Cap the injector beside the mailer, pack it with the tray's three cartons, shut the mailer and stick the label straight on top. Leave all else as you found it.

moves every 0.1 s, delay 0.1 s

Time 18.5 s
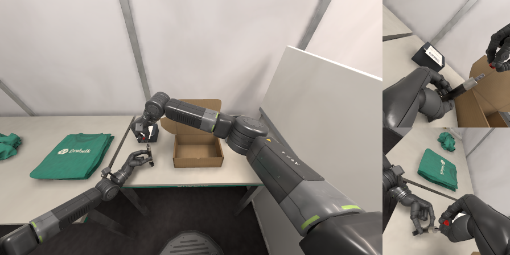C543 R447611348501600500405501531000t516539624i524551626m506557625r490543556l478542551e544570316 L446643348591510540541500409013t515468624i523441625m507441625r490458556l478458551e383604245

hold
R501498499
hold
R501500498500500503500 L499500498501500498500
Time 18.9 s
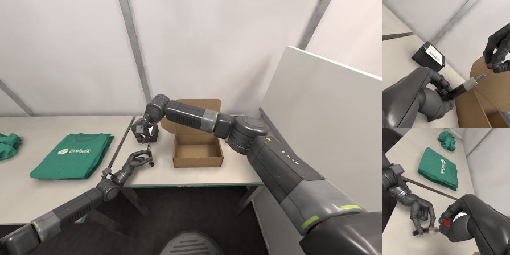C543 R447612349501600500405501531000t516539624i524551626m506557625r490543556l478542551e544570316 L445643348591510540541500409013t515468624i523441625m507441625r490458556l478458551e383605245

R500503496499500507500 L496499497504500493500
R500504496499500507500 L496498497505500491500
R500502498
Lt504475491r500499500
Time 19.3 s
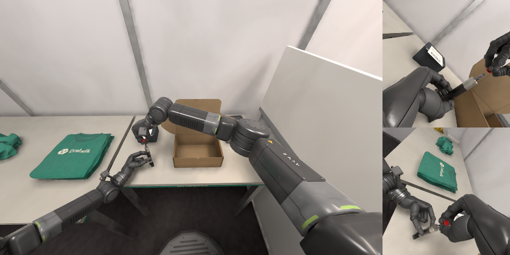C543 R447613348494600499405495531000t516539624i524551626m506557625r490543556l478542551e546573316 L444643348591502541541501409013t515468624i523441625m507441625r490458556l478458551e383605246

L501497499
hold
hold
R501500498502500500500
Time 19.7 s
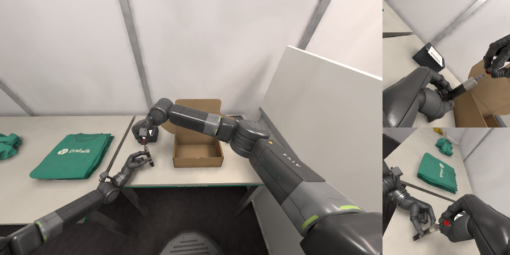C543 R446614348493600499405494531000t516539624i524551626m506557625r490543556l478542551e547573316 L444643347591500541541501409013t515468624i523441625m507441625r490457556l478458551e384605246

R500501498503500499500
R500502498
R500501498501500499500
R500502499t498511496m500490495
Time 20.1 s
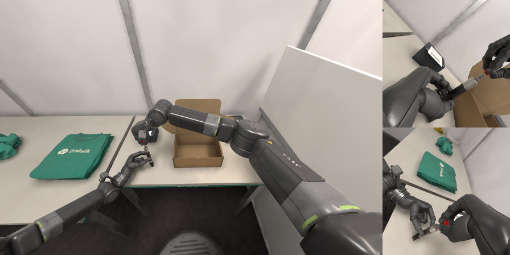C543 R446614347494600501405494531000t516539624i524551626m506557625r490543556l478542551e546573316 L444643347591500541541501409013t515468624i523441625m507441625r490457556l478458551e383605246

R501503499
R501505499
R501506499m499491496
hold
